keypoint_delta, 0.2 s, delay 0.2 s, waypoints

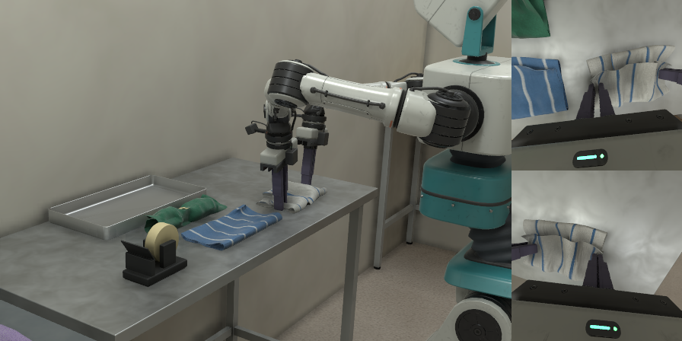R 162 610 1955, -8 99 -15, 44 17 88, 1. L 86 611 1793, 7 99 14, 45 -16 88, 11. Base. Camera 1446, 1 28 96, 100 -3 0

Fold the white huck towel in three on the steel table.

R500500499502501506498499498 L501500500497501495501500503 B501500500
